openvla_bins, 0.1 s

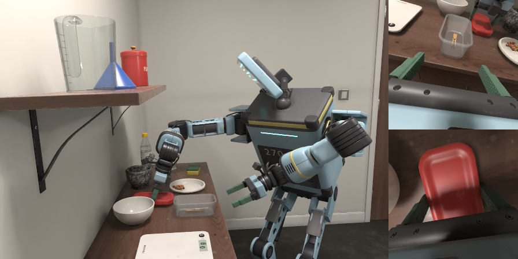R -174 285 1210, -33 93 13, -5 -16 99, 97. L 147 261 1105, -91 42 2, -5 -17 98, 110. Camera 506, -4 -99 -17

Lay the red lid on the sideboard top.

128 132 129 128 128 128 202 128 128 128 128 128 128 255
